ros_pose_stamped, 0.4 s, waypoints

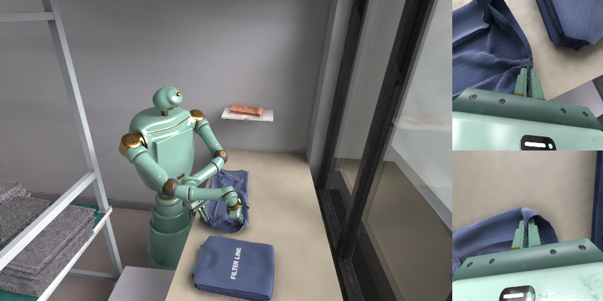R 606 9 858, 20 31 -93, 51 -84 -18, 6. L 447 -102 863, 55 2 -83, -9 -99 -8, 6. Base. Camera 1222 -916 1877, -55 69 -47, 78 62 1
right_pose: {position: {x: 0.6056, y: 0.0087, z: 0.8576}, orientation: {x: -0.950, y: -0.248, z: -0.141, w: 0.129}}
right_gripper: {position: 0.0056}
left_pose: {position: {x: 0.4473, y: -0.1022, z: 0.8630}, orientation: {x: -0.956, y: 0.053, z: -0.286, w: 0.025}}
left_gripper: {position: 0.0063}
base: {forward: 0.0000, left: 0.0000, turn_left: 0.000}

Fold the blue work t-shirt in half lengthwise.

right_pose: {position: {x: 0.5967, y: 0.0232, z: 0.8688}, orientation: {x: -0.947, y: -0.251, z: -0.150, w: 0.136}}
right_gripper: {position: 0.0072}
left_pose: {position: {x: 0.4397, y: -0.0894, z: 0.8747}, orientation: {x: -0.961, y: 0.033, z: -0.274, w: 0.013}}
left_gripper: {position: 0.0071}
base: {forward: 0.0000, left: 0.0001, turn_left: 0.001}
